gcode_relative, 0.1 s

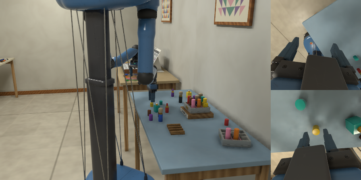R 295 -130 53, 0 0 -100, -70 -72 0, 42. L 514 139 161, 0 0 -100, 0 -100 0, 94. Base. Camera -1246 -973 625, 81 52 -27, 54 -84 -1

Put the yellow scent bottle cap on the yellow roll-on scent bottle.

T1 G91 G1 X0.0 Y0.0 Z-6.6
